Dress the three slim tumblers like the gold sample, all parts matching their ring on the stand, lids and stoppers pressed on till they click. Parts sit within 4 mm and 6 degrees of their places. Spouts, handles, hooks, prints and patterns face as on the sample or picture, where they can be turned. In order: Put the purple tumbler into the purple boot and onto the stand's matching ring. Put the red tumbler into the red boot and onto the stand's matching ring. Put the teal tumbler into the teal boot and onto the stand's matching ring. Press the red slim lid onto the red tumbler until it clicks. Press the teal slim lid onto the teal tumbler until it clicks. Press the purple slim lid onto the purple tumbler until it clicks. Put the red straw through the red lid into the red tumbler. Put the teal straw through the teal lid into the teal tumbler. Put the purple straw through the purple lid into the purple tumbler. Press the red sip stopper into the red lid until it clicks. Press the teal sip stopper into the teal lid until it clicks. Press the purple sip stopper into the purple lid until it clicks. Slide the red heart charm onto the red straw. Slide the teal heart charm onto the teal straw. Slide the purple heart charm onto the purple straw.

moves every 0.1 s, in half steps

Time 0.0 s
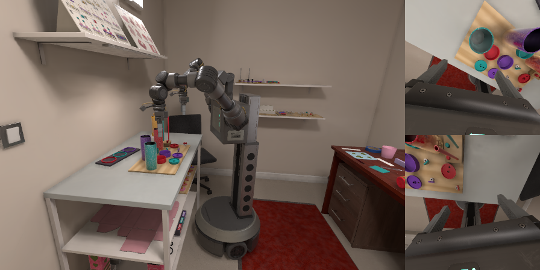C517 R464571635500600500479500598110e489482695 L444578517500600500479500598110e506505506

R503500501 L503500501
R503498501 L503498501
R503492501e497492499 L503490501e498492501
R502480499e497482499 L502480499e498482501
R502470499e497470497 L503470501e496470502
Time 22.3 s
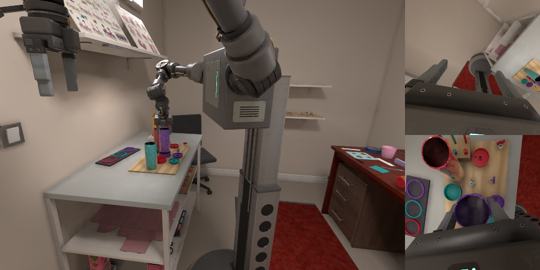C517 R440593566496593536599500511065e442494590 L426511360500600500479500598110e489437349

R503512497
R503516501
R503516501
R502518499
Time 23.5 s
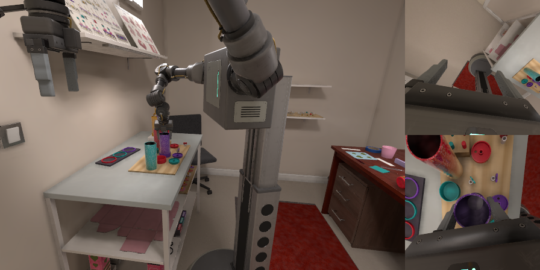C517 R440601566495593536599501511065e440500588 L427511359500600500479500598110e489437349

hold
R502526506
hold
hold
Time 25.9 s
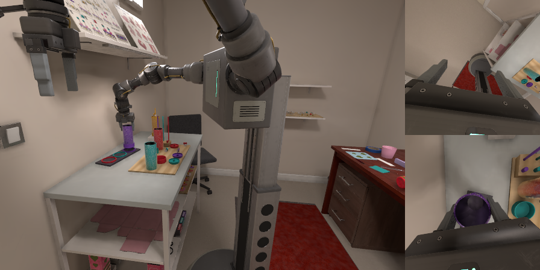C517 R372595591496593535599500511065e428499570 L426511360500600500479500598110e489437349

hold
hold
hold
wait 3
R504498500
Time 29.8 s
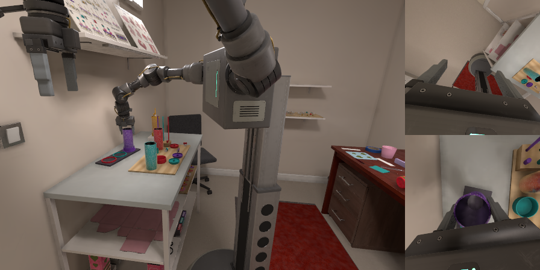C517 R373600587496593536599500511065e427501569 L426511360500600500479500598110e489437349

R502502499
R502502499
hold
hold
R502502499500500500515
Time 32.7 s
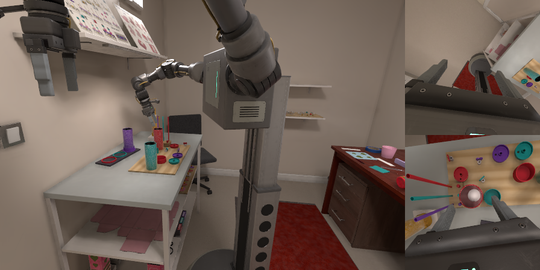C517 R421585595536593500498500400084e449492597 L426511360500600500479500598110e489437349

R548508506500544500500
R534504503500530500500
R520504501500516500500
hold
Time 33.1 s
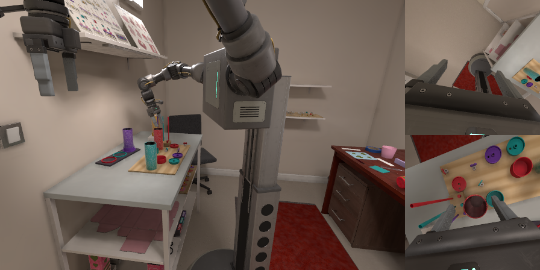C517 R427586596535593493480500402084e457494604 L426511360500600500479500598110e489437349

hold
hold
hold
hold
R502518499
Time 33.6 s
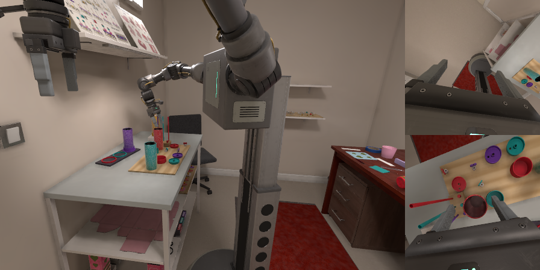C517 R427586596535593493480500402084e457494604 L426511360500600500479500598110e489437349

R500540500
R500564500
R500570500
R500560500
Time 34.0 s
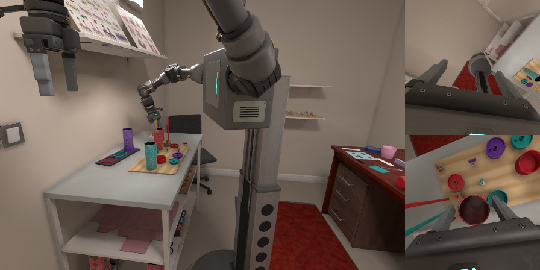C517 R426598595535593493480500402084e454498602 L426511360500600500479500598110e489437349

R500538500
R502518499
hold
hold
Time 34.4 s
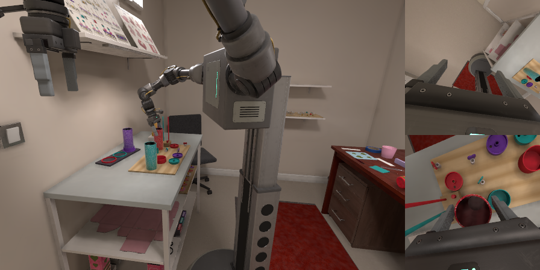C517 R426601595535593493480500402084e452501601 L426511360500600500479500598110e489437349

R502498499500500500460
R500500500500500500460
R500500500500500500460
R502500499500500500460
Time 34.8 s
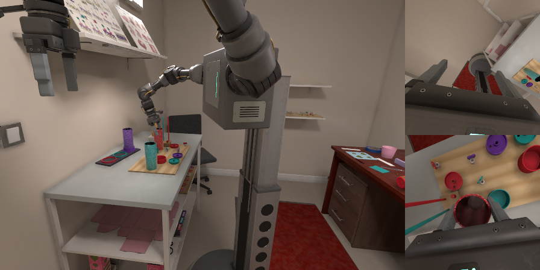C517 R426601595535593493480500402066e452501600 L426511360500600500479500598110e489437349

R504500500500500500490
R503500501500500500490
R503500501500500500490
hold
hold
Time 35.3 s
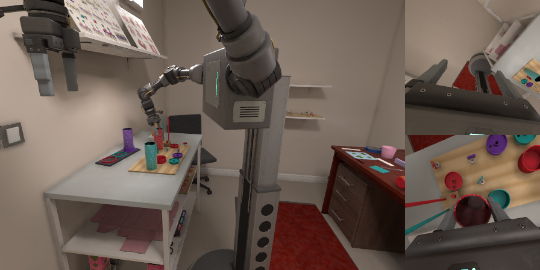C517 R426601595535593493480500402066e452501601 L426511360500600500479500598110e489437349

hold
hold
R502472499500504500500
R502442499500508500500
R501406491500516500500
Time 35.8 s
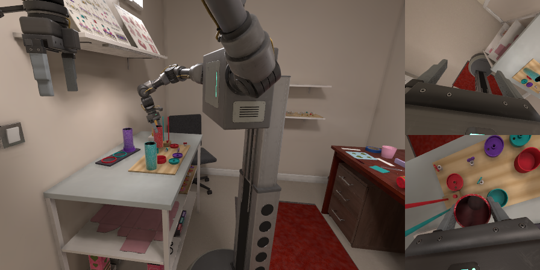C517 R426595595535593492476500403066e454499602 L426511360500600500479500598110e489437349

R501390482500522500500e523446514
R495404461500532500500e516446508
R492432443500544500500e513460505
R490468418499554498500
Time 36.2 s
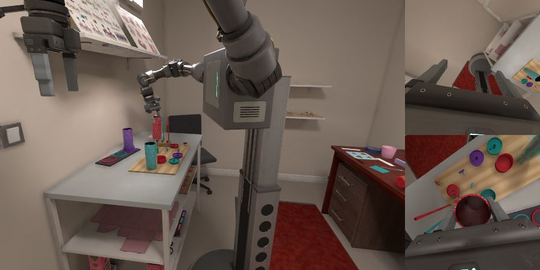C517 R425578587532594484453500412066e458490605 L426511360500600500479500598110e489438349

R489488399497562499500
R493506384498568501500
R504512373500572500500
R520516369500578500500
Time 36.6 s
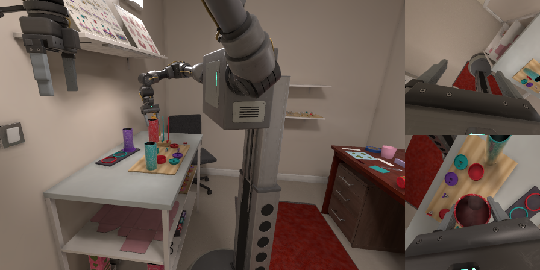C517 R424579564521593472419501441066e462492607 L426511360500600500479500598110e489438349

R534520372500580500500
R545528382499580503500e529520518
R550534395498574501500
R548534416498564501500
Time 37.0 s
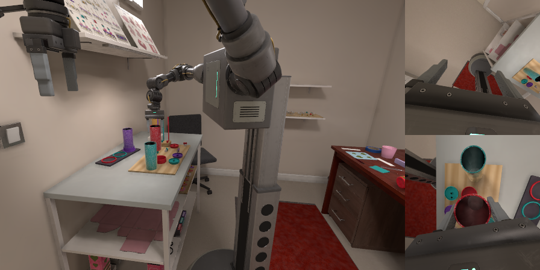C517 R432585542504594465401500489066e467497610 L426511360500600500479500598110e489437349

R541532436497550499500
R526528459498532501500
R517524478498518501500
R509516490500508500500
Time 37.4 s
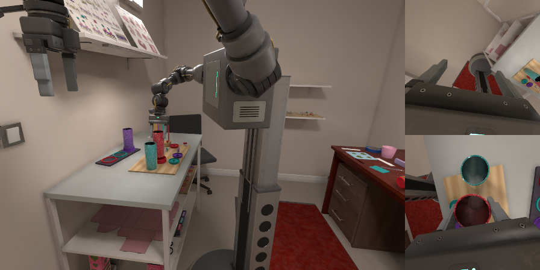C517 R436591535496593464400500510066e465500609 L426511360500600500479500598110e489437349

hold
hold
hold
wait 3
R501498502
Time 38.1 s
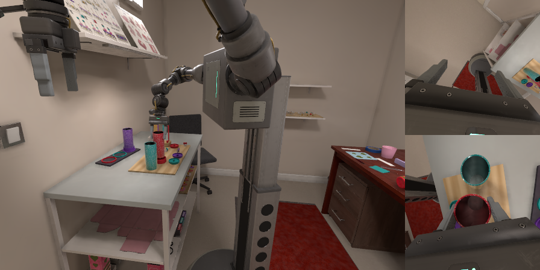C517 R436591534497593464401500510066e465500609 L426511360500600500479500598110e489437349

hold
R500500500
hold
hold
hold
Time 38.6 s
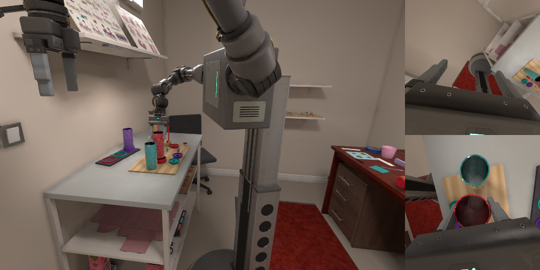C517 R436591534497593464401500510066e465500609 L426511360500600500479500598110e489437349

R503498501
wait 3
R505500507
R505502513
R507506517
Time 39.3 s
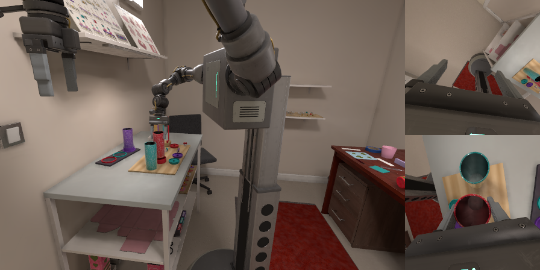C517 R436591536496593464401500510066e466500610 L426511360500600500479500598110e489437349

R508508514
R506512508
R503512503
R502514499
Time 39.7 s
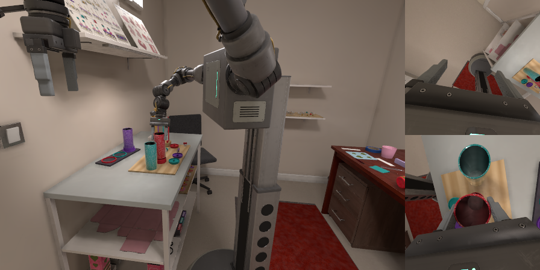C517 R437594537497593464401500510066e467501611 L426511360500600500479500598110e489437349

R502516499
R503520501
R503522501
R503530501
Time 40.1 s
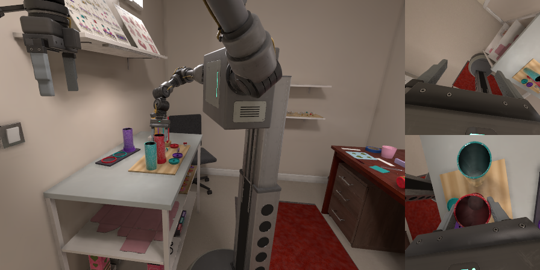C517 R437597537496593464401500510066e466502610 L426511360500600500479500598110e489437349

R503538501
R502540499
R502536499
R502528499
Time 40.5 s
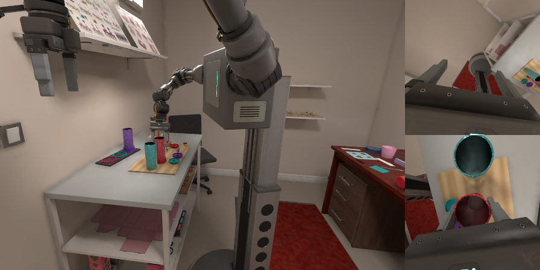C517 R437601537496593464401500510066e465504609 L426511360500600500479500598110e489437349

R503526501
hold
hold
hold
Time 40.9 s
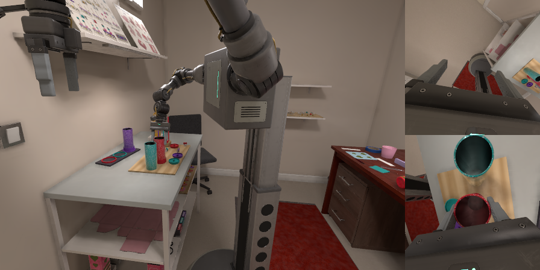C517 R437601537496593464401500510066e465504609 L427511360500600500479500598110e489437349

hold
hold
R503498501
R500466500500504500500
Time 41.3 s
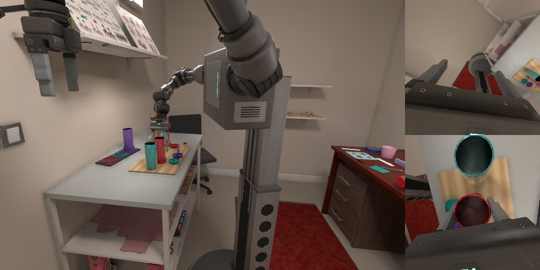C517 R437600537496593464401500510066e465504609 L426511360500600500479500598110e489438349

R491420499501506497500
R480388499500510500500
R462400496500516500500
R439432495501520502500
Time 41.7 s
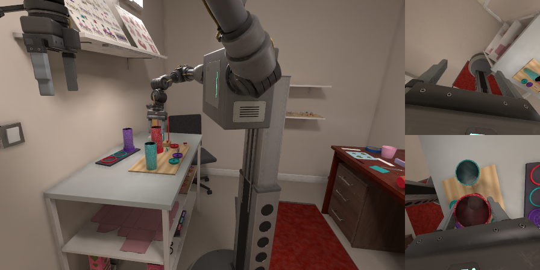C517 R431582537494593465402500519066e468499611 L426511360500600500479500598110e489437349

R412470495500524500500
R389492498500526500500
R372510498500528500500
R367516496501526502500e427494448
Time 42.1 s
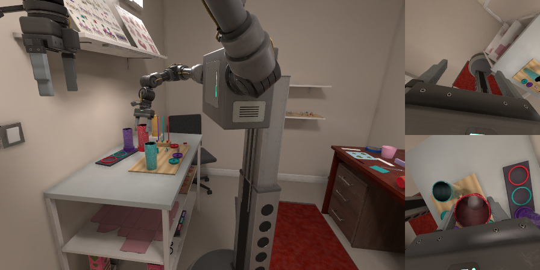C517 R409581536488593466406501535066e458497605 L426511360500600500479500598110e489437349

R366522494501526502500e422498437
R368526496501526502500e424504432
R367532496501526502500e425518429
R365534497501526502500e426520420
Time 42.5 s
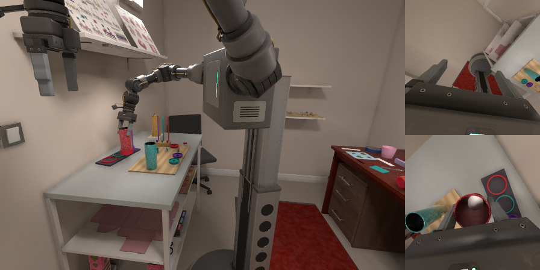C517 R383587535483593469414501551066e443498592 L426511360500600500479500598110e489437349

R369534497501526502500e430524414
R376532497501524502500e432526407
R395524498502520504500
R419518497502516504500
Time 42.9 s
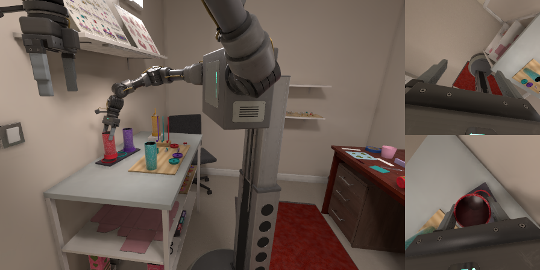C517 R359593534478593472422501563066e431503575 L426511360500600500479500598110e489437349

R445512499501512502500
R465506499501508502500
R484502502
hold
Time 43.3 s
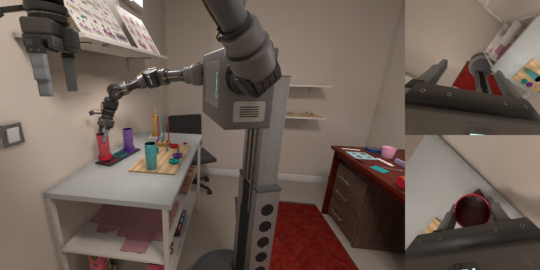C517 R352595534476593473426500567066e427506567 L426511360500600500479500598110e489437349

R503498501500500500500
hold
hold
hold
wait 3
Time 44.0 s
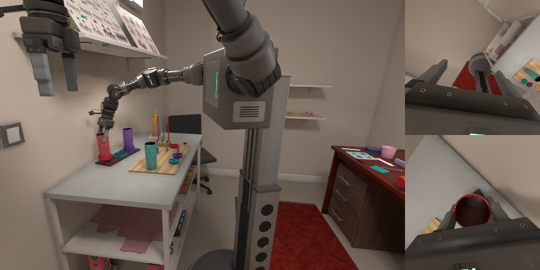C517 R352595534476593473425500567066e426506567 L426511360500600500479500598110e489437349

R512498508
R521502515
R525504518
R521506513
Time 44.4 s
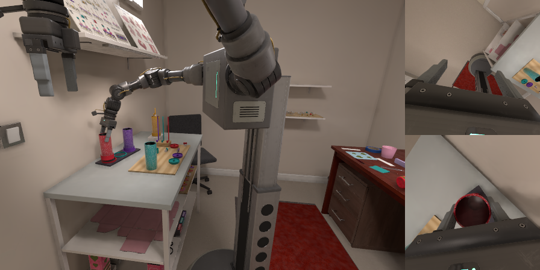C517 R355596536476593473426500567066e428506570 L426511360500600500479500598110e489437349

R514510507
R508514503
R504514500
R502510499
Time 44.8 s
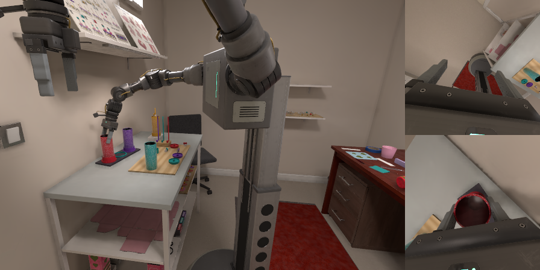C517 R356599537476593473426500567066e429507571 L426511360500600500479500598110e489437349

R502508499
R503504501
R504502500
hold
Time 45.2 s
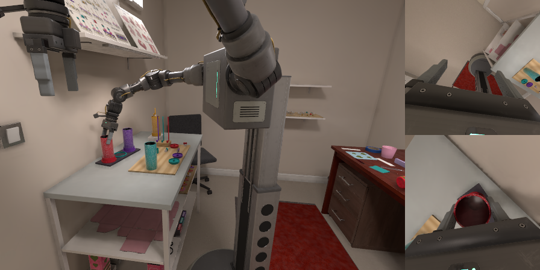C517 R356599537475593473426500567066e429508571 L426511360500600500479500598110e489437349

hold
hold
R502504499499500498514
hold
hold
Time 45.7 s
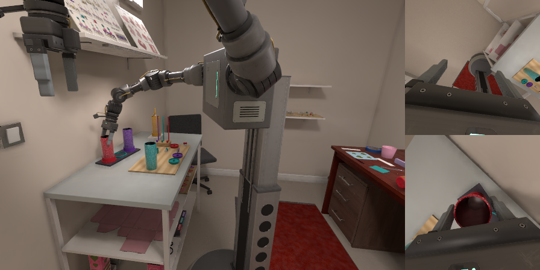C517 R356600537476593473426500567080e429509571 L426511360500600500479500598110e489437349

hold
R503498501
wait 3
R503476501
R504448498501498502500
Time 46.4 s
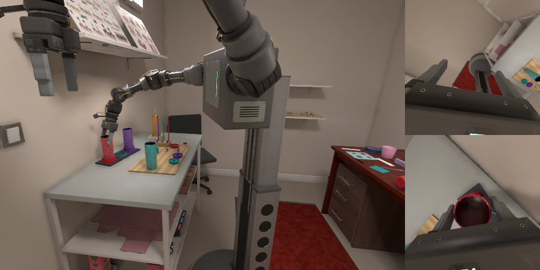C517 R356599537476593473425501567080e429508571 L426511360500600500479500598110e489437349

R508414494501494502500
R519400488500490500500e508432519
R534412477500488500500e513438521
R551442466499486498504e515460526
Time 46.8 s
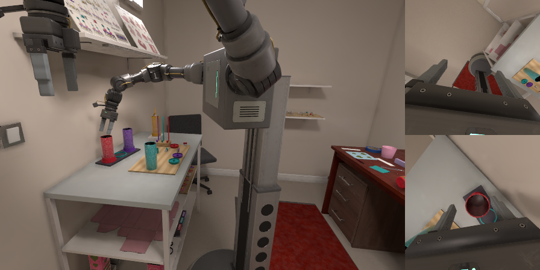C517 R359582535477593472422499563080e431496576 L426511360500600500479500598110e489437349

R572474453499482498500
R584490446500480500500
R599502442500480500500
R611506444500480500500
